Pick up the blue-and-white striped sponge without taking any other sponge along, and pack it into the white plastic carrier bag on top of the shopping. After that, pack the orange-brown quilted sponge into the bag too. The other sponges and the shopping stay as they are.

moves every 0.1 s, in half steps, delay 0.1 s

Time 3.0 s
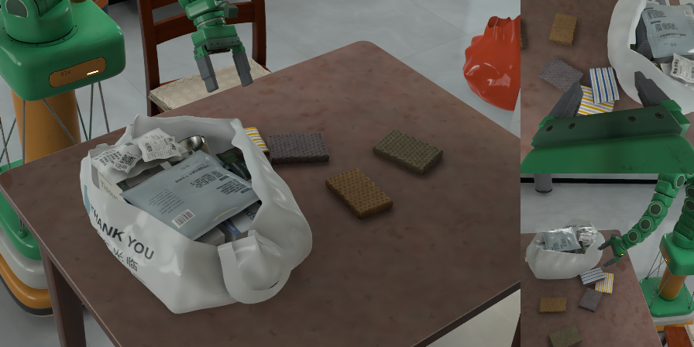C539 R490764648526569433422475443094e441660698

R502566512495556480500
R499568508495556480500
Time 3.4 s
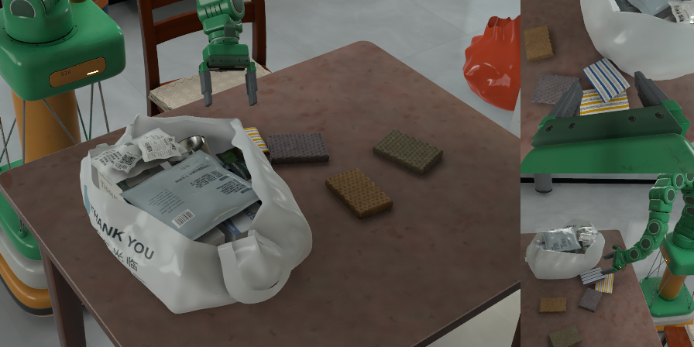C539 R490778650506565425403487480094e454676695

R498534498498534488500
R500520500499516494500
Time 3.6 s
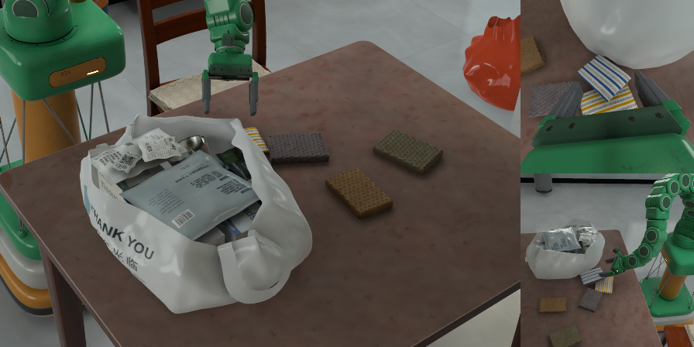C539 R490783650498564424400492496094e458681695

R500510498e503516494
Re497510494
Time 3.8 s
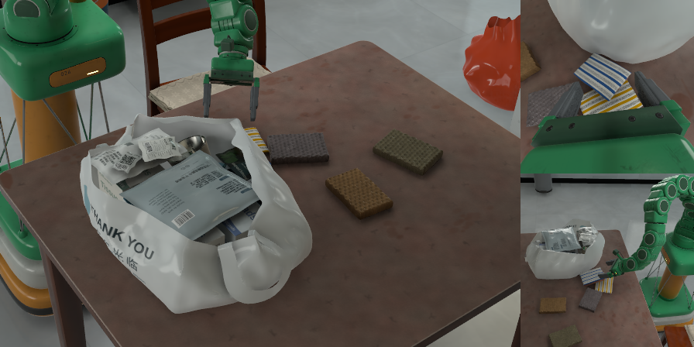C539 R489784650496564424400494500094e458683694

hold
hold
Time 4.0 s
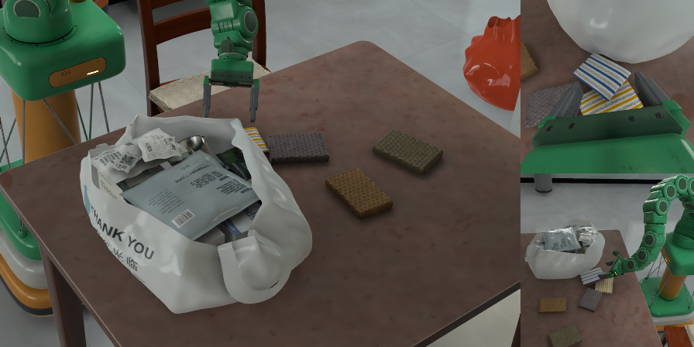C539 R489784650496564423400494500094e458683694

R501520494
R502540488
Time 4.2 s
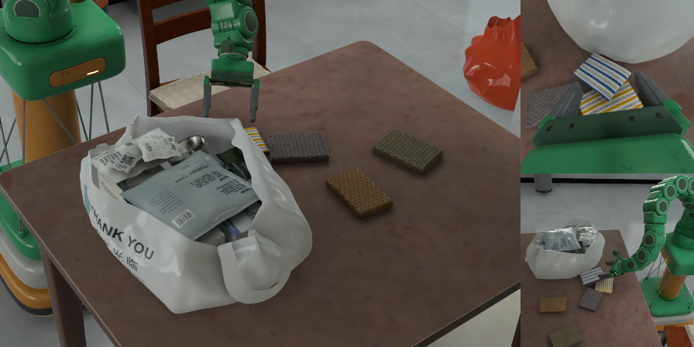C539 R490784650496564423400494500094e458683694

R500548486500502502500
R500546488
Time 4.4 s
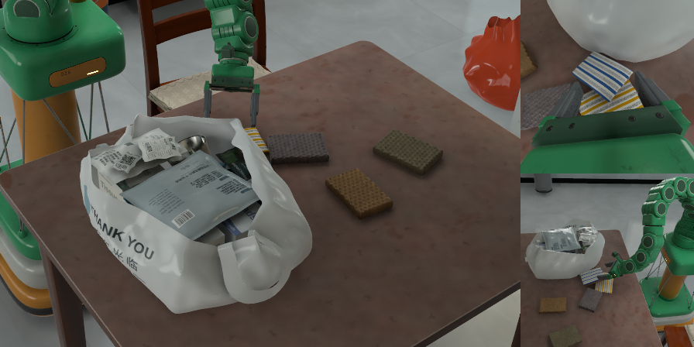C539 R490790649496564423400493500094e461689692

R501538490
R499528492
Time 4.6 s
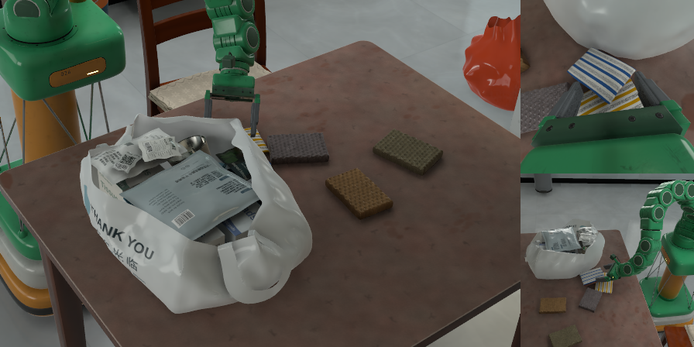C539 R490795647495564423400493501094e463692692

R497516496
hold
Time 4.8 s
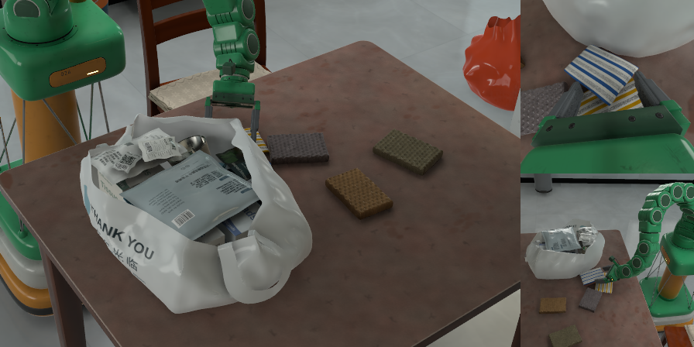C539 R490798646495564423400493501094e464694691

hold
hold
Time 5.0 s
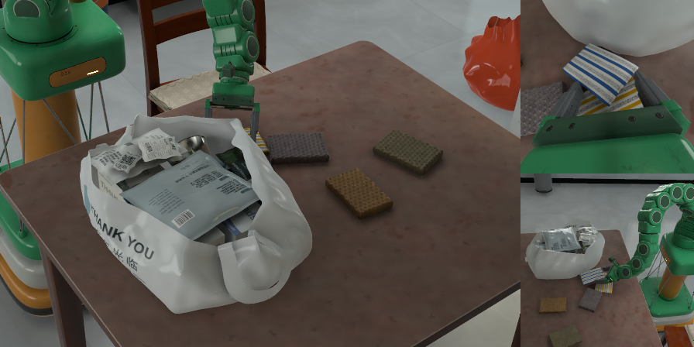C539 R490798646495564423400493501094e464694691

R500502500500500500460
R500502500500500500460
R500502500500500500460
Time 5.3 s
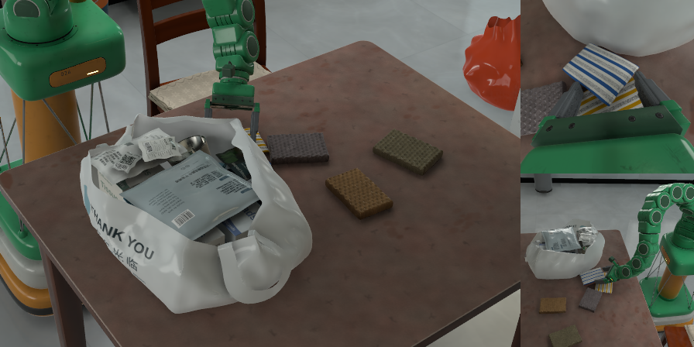C539 R490798646495564423400493501083e464694691

R500500500500500500460
R500498500500500500490
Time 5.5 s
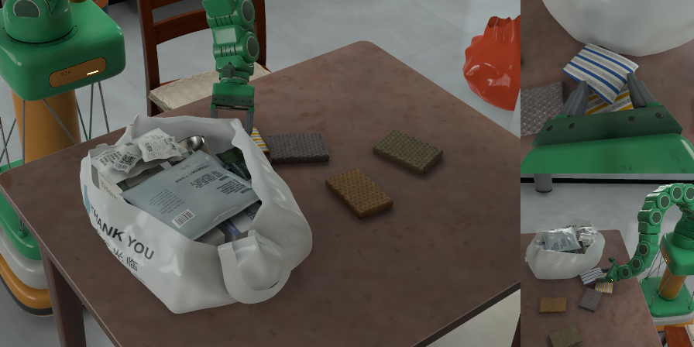C539 R490798646495564423400493501054e464694691

R500494500500500500490
R500492500500500500490
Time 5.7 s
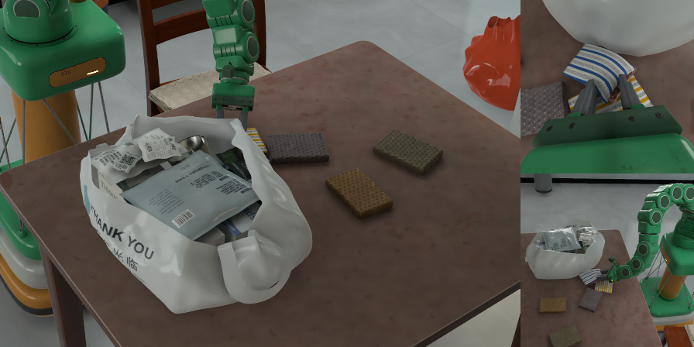C539 R490798646495564423400493501052e464694691

R500490500500500500490
R500486500500500500490
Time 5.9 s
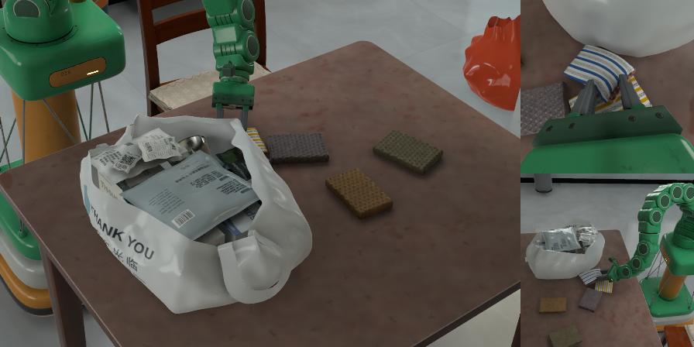C539 R490797646495564423400493501039e463693691

R500480500500500500490
R500468500500500500490
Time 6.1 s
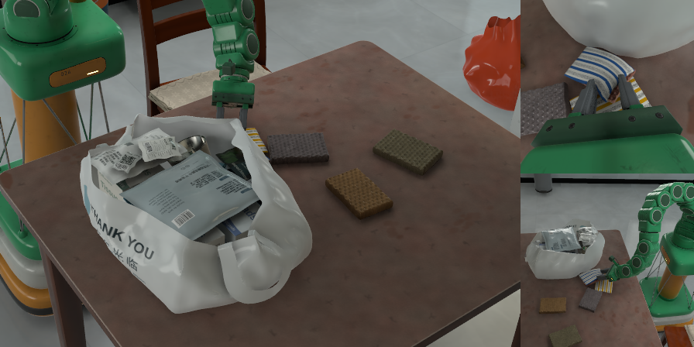C539 R490796646495564423400493501034e463692691

R500450502500500500490e483460506
R502424502500500500490e473440510
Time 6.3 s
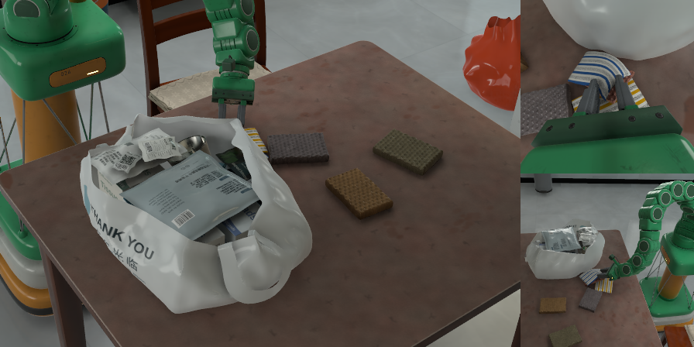C539 R490792646495564424400493501022e460687691

R506402501500500500490e463430511
R506394503500500500490e459428511
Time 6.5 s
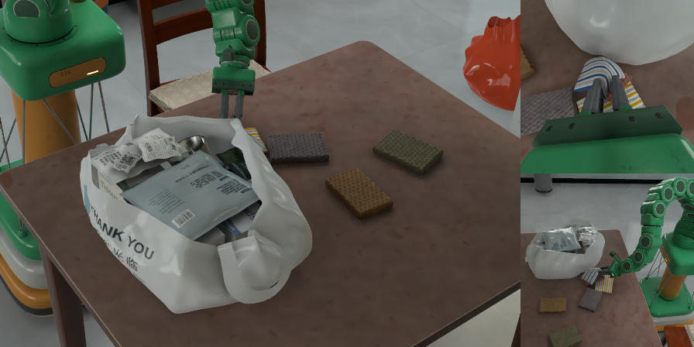C539 R490782647495564424400493500014e456680692

R509390507500500500493e460428515
R509388507500500500494e462430515
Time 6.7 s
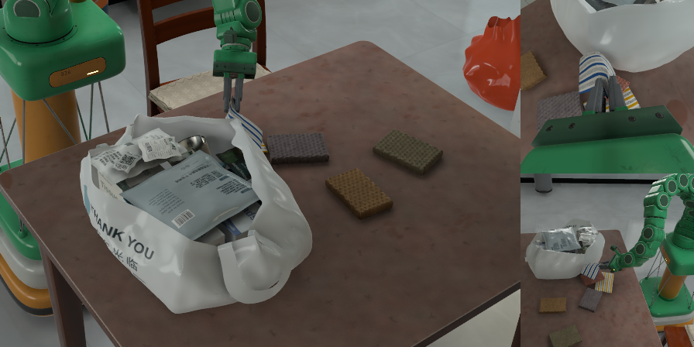C539 R491771647495564424400493500009e452672694

R509388505
R506400503
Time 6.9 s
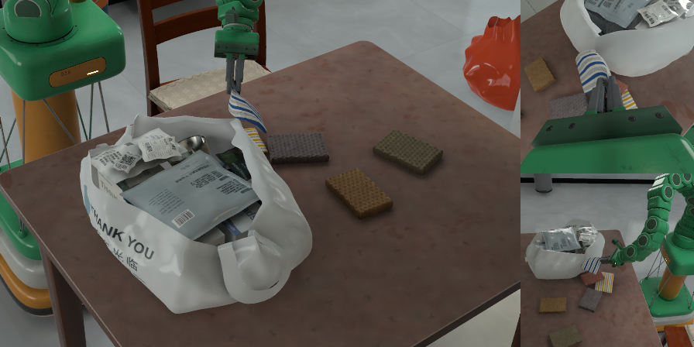C539 R492762648495565424400493500008e449668695

R506416501
R504450501
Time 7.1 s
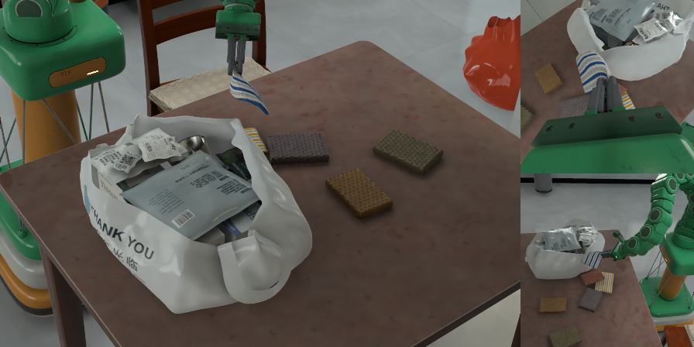C539 R493748648495565424400493500008e444659696

hold
hold
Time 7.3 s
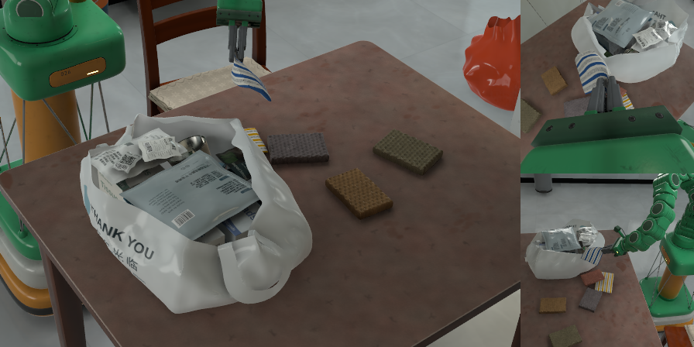C539 R493744649495565424400493500008e443658697

hold
hold
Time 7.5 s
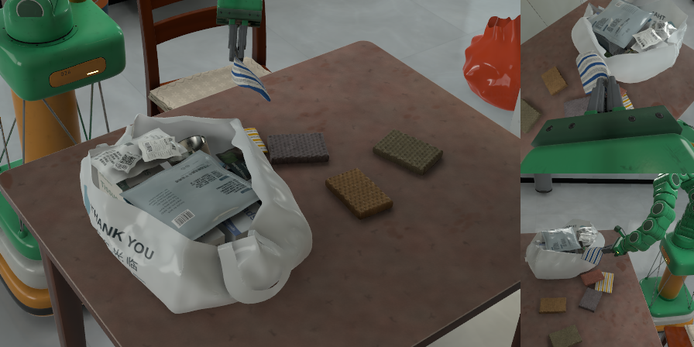C539 R493744649495564424400493500008e443658697

hold
R491484481
